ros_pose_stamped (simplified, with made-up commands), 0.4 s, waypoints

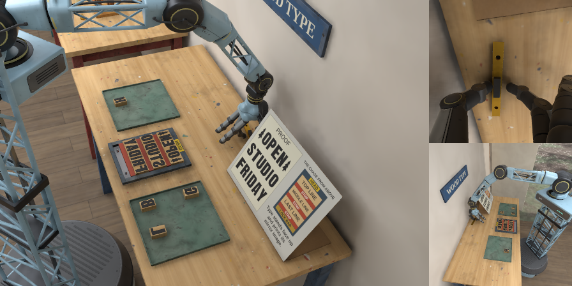R 651 -537 884, -1 1 -100, -69 72 1, 27, tips 0 -29 176, 30 122 159, 0 22 177, -30 122 159. Base. Camera -603 -1003 2139, 64 31 -71, 49 -87 5
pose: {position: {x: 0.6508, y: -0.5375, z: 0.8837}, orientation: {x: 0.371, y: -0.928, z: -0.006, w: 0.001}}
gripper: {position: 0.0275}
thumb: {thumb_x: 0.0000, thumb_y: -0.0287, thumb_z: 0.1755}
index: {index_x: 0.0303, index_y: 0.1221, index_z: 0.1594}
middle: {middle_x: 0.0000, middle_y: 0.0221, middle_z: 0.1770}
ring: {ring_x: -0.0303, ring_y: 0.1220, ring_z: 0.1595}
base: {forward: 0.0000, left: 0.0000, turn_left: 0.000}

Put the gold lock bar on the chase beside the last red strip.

pose: {position: {x: 0.6508, y: -0.5372, z: 0.8829}, orientation: {x: 0.371, y: -0.928, z: -0.008, w: 0.002}}
gripper: {position: 0.0305}
thumb: {thumb_x: 0.0000, thumb_y: -0.0275, thumb_z: 0.1760}
index: {index_x: 0.0303, index_y: 0.1251, index_z: 0.1569}
middle: {middle_x: 0.0000, middle_y: 0.0272, middle_z: 0.1783}
ring: {ring_x: -0.0303, ring_y: 0.1247, ring_z: 0.1565}
